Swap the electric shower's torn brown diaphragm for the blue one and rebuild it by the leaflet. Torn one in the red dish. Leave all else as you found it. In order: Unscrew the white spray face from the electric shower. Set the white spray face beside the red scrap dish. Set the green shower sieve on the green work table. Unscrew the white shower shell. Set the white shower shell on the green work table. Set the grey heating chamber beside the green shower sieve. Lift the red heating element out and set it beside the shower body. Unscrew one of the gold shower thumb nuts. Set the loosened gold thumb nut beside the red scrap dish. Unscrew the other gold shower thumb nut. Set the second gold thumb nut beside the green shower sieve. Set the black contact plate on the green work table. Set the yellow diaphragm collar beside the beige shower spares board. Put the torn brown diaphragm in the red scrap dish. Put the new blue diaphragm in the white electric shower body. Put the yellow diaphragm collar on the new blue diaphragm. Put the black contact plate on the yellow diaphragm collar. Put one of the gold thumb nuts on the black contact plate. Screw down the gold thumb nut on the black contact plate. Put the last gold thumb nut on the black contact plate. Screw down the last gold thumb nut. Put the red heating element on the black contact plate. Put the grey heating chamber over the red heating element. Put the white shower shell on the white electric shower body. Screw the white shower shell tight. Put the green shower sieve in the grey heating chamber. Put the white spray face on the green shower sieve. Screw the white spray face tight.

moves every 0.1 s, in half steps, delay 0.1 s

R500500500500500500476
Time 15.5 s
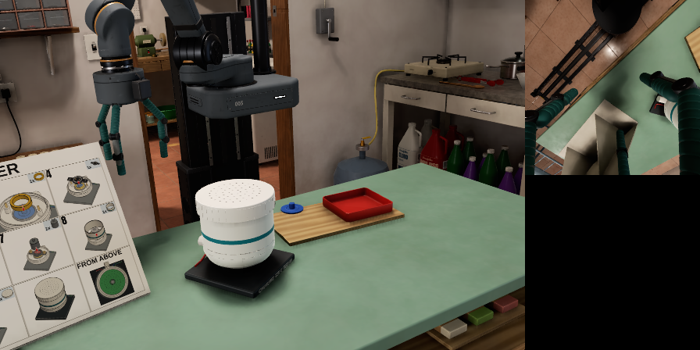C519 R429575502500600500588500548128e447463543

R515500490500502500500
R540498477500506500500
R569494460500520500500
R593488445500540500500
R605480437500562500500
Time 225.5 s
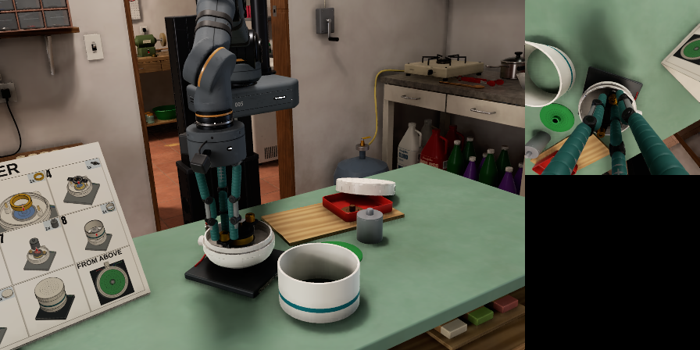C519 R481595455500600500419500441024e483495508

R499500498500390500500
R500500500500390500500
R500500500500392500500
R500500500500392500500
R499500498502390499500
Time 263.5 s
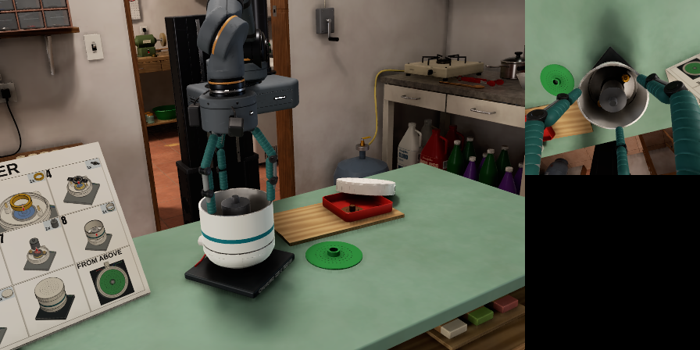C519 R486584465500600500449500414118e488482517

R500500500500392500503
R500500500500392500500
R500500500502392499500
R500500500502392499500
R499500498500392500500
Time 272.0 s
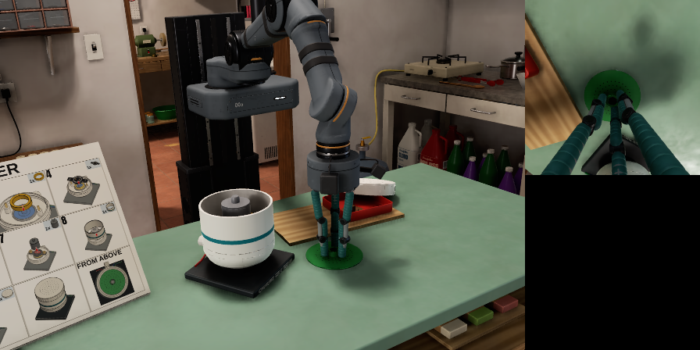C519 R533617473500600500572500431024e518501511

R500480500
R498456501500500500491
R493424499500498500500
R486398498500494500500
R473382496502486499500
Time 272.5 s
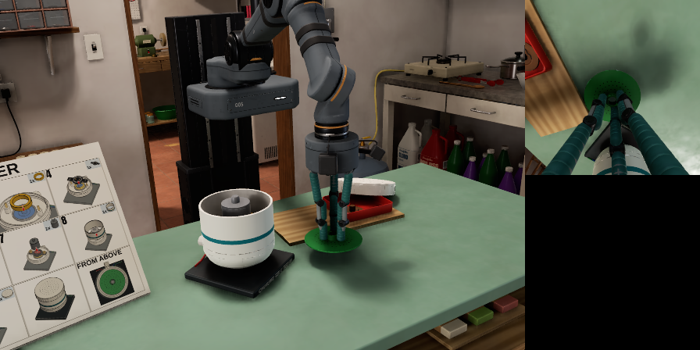C519 R533605473500600499573499432023e517494514

R458382492503480501500
R435390488503472501500
R418404484503462501500
R398428481503452501500
R383452479501446502500
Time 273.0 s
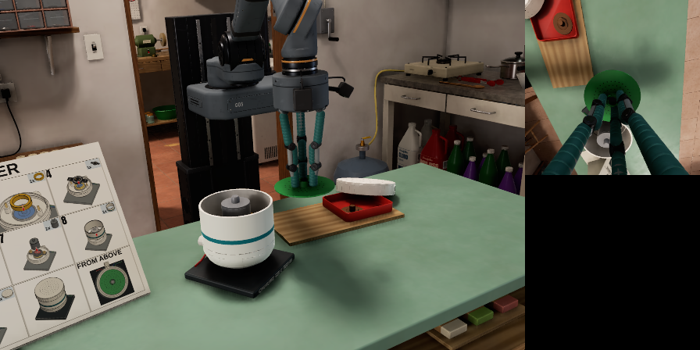C519 R516575470501600499589499454023e504478522

R378480477500444500500
R383502479500446500500
R413516484501460502500
R445524490501474502500
R478522496499486503500
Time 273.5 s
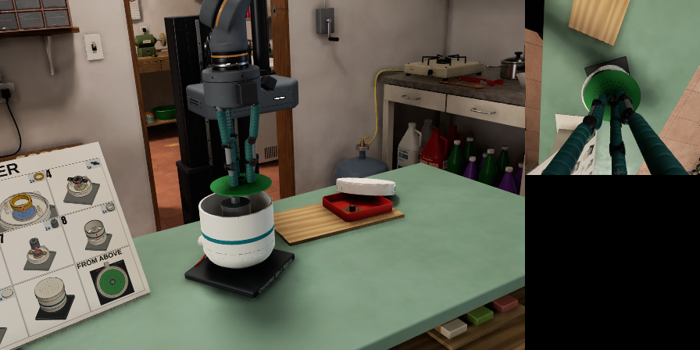C519 R488574465501600500600499497023e484477520

R495516498498496501500
hold
hold
R500500500
hold
hold
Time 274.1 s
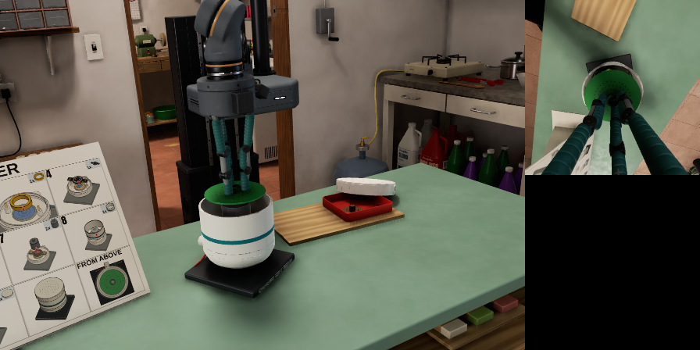C519 R486577465500600500600500501023e483478518

R500504500
R500510500
R500512500
R500510500
R500510500
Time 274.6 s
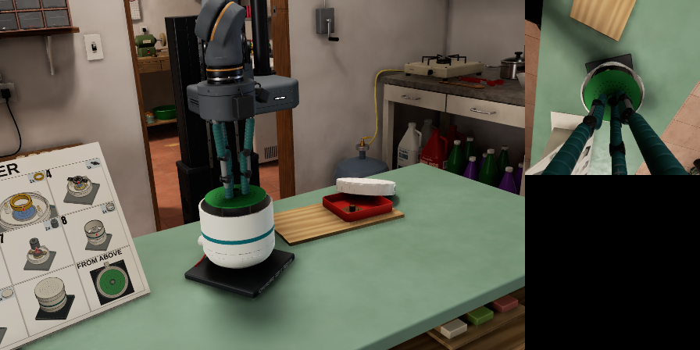C519 R486579465500600500600500501023e483479518

R500510500
R500510500
R500510500
R500506500
hold
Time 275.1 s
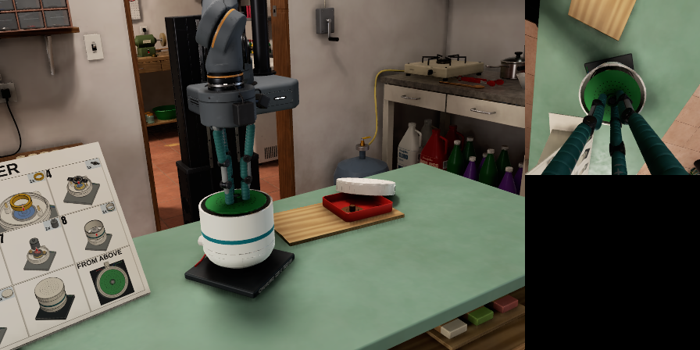C519 R486581465500600500600500501023e483480517

hold
R500502500500500500510
R500502500500500500509
hold
hold
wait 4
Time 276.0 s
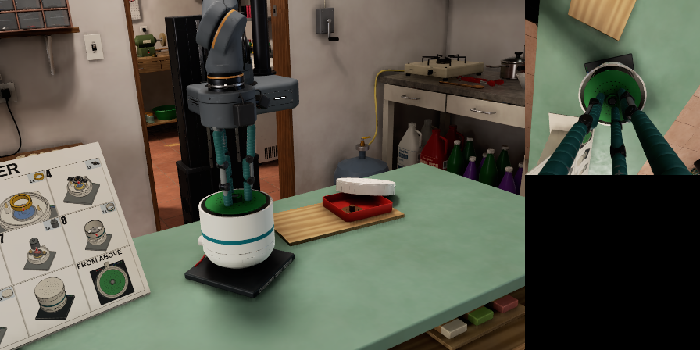C519 R486581465500600500600500501032e483480517

hold
hold
R500474500
R505448502502496499525
R522446511511486495500
R544462525521474489500
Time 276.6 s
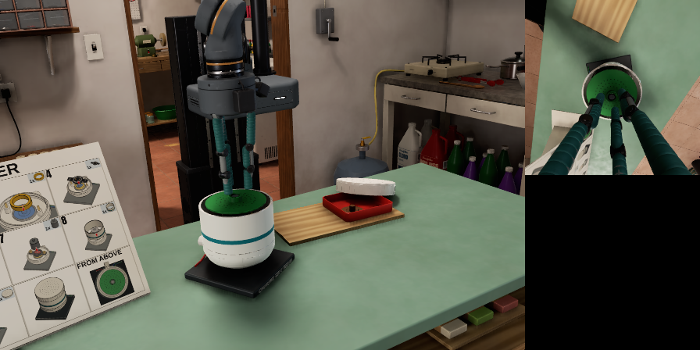C519 R487574465501600501600499503034e483478518

R575490540535456480500
R603514555545442470500
R613532566546440463500
R613540570542442456500
R608546575539448453500
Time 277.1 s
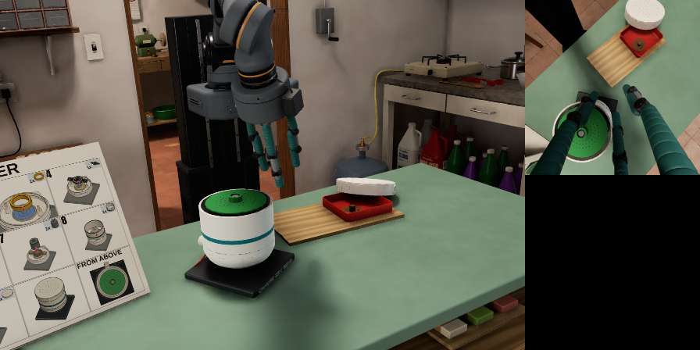C519 R511575479516591539585467542057e488493508

R605550577535454450500
R598554578531462450500
R592556578526468455500
R588558583521474458500
R582560584518480461500
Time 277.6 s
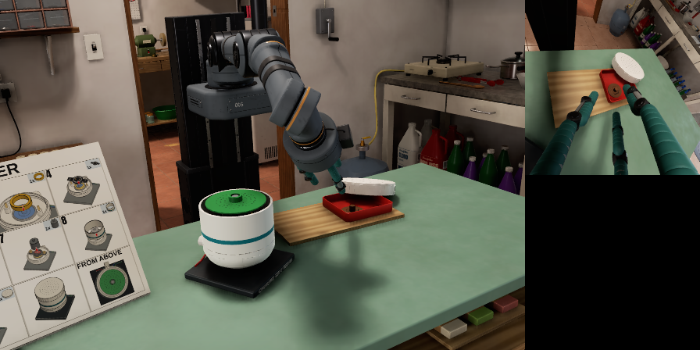C519 R538589500529564571541425552057e500522501

R569560586514486470500
R558558582508490480500
R541546567503496489500
R524532546
R511520526
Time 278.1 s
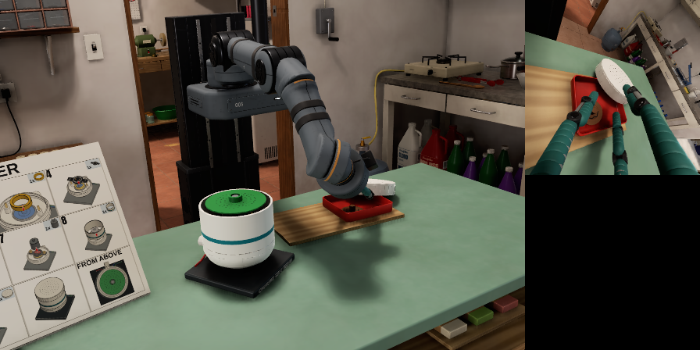C519 R554603521532550580518413546057e511531504

R505512513
hold
R501500502
hold
R500500500
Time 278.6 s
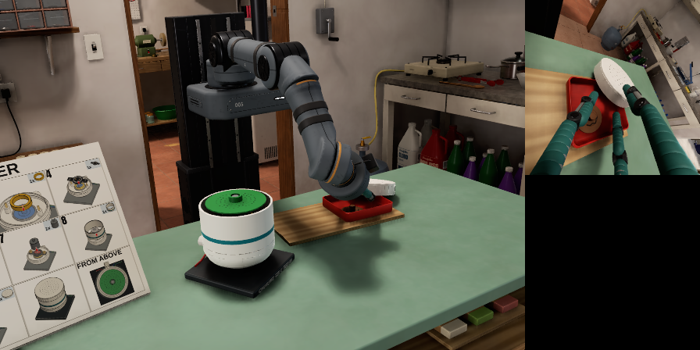C519 R555605524533551580519414547057e513529505

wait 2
R505508509
R507514519497500499500
R508514520
R506510515499500498478
R504506507
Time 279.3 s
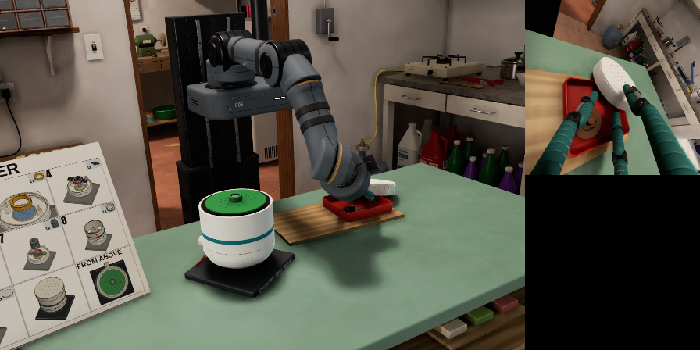C519 R556608527533552579519414548057e514528506

R501502502499500498500
hold
hold
hold
hold
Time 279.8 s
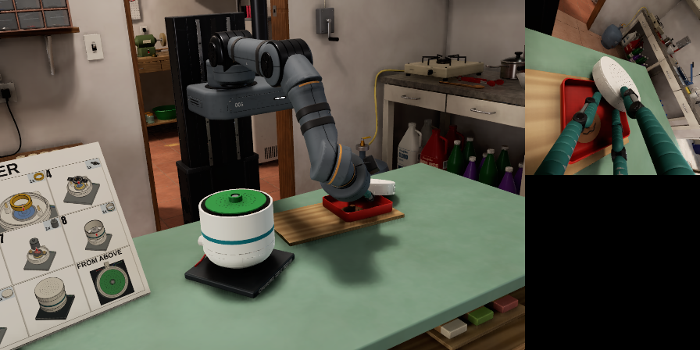C519 R557609528534551579518414548045e514528506

R500484500
R499462498497498499500
R492432493490492498500
R480408483481482494500
R466398468466468491500e483390529
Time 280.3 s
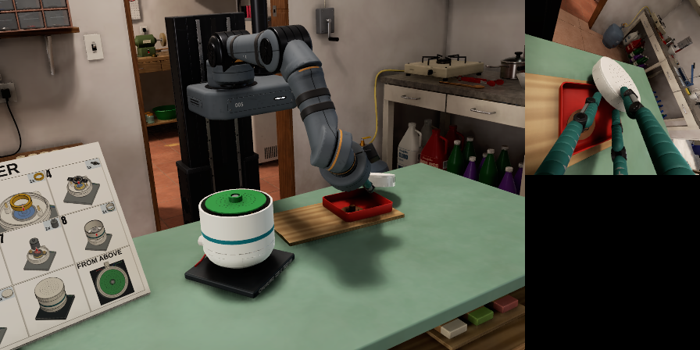C519 R556601527532555577516416552044e514518507

R455400456454452490500
R446406447449440493500
R442414444450432494500
R441424443454424501500
R440432441459420508500
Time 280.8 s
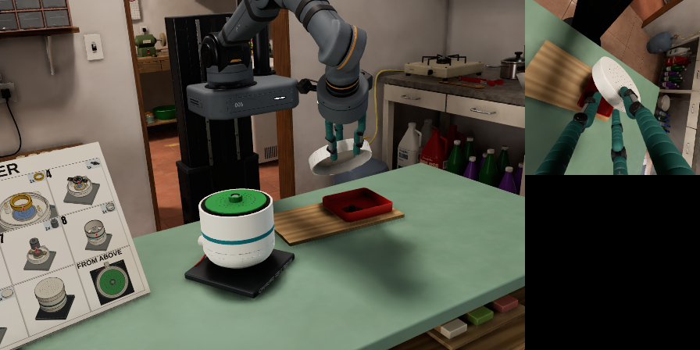C519 R543575515507583556478447582044e511488519

R441438438467420515500
R441442438473418521500
R439450439478418527500
R439454439482418534500
R439460439490420541500
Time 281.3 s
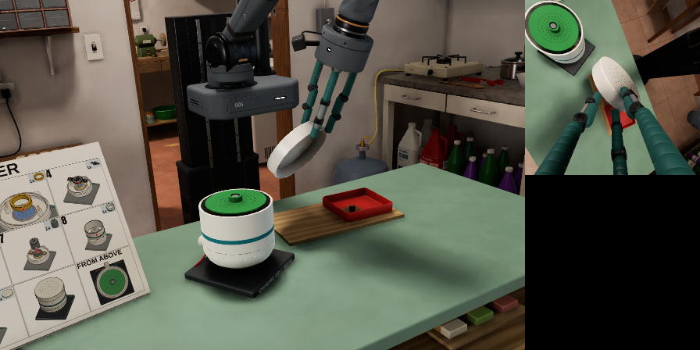C519 R527558499466593516427463557044e515477531

R441468438496424549500
R443482437502428555500
R442496440504432561500
R446518443508440563500
R450542447511448562500
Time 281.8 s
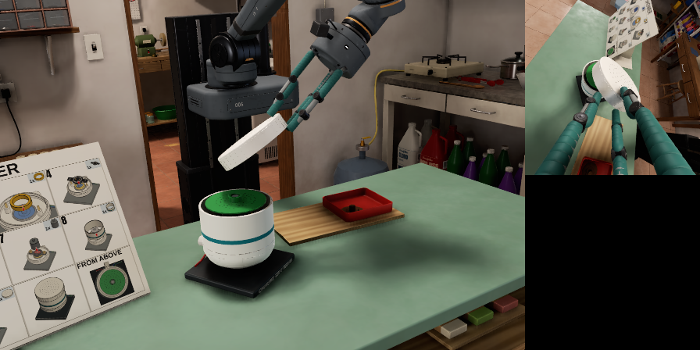C519 R510552483431568476429429504044e522477537

R465572458510464549500
R477590473508478534500e536590466
R489580488505488518500e524574476
R494556496e513546486
R498532501e510518493
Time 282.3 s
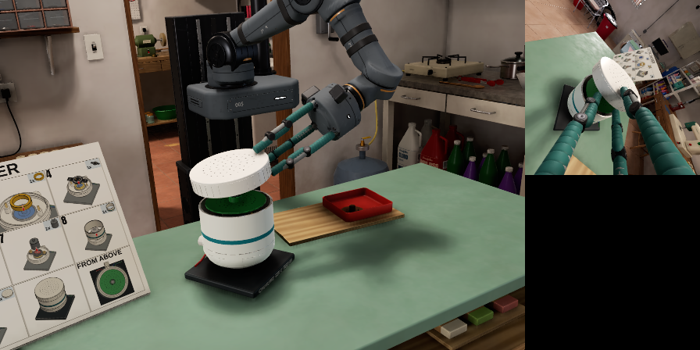C519 R502570473419540457465408481044e532496529

R500518500e504512495
hold
hold
hold
hold
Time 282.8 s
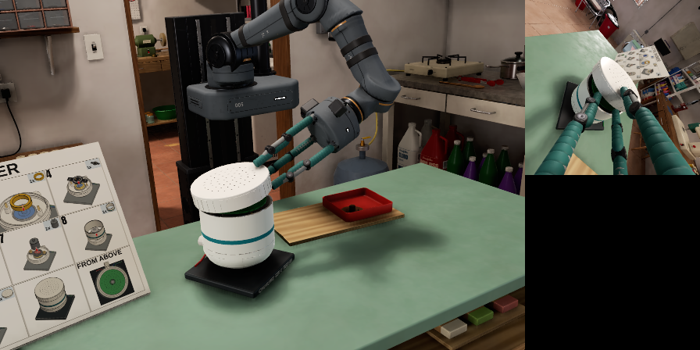C519 R502575473420541457464409480044e533499528

hold
R500500500499500503500
hold
hold
hold
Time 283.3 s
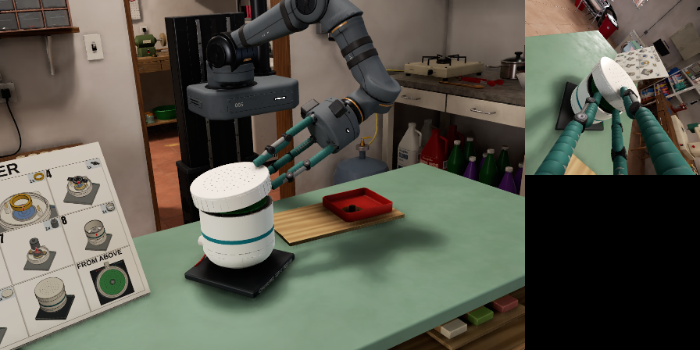C519 R502575473419540457465408481044e533499528

R501502502
R501506502
R501510502498500501500
R500510500
R500510500
R500510500
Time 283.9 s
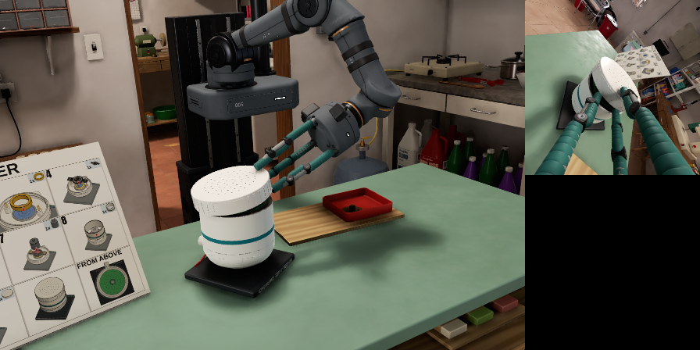C519 R502577474419540457465408481044e534501528

R503510501
R504510503499500503500
R504510503497500504500
R504508503496500506500
R503508501495500507500
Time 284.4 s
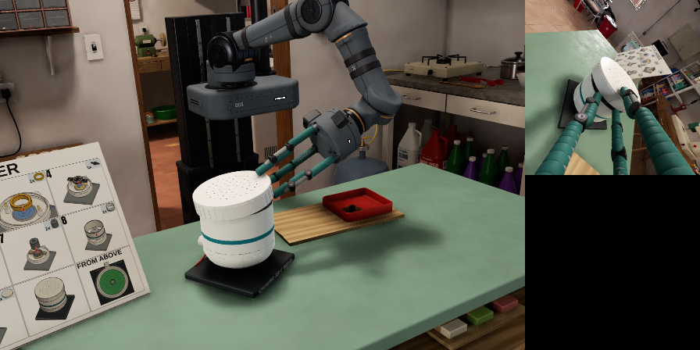C519 R502580474418538457466407482044e536504528

R503508501495500507500
R501510502496500509500
R503510501496500509500
R501510502496500509500
R501510502496498509500
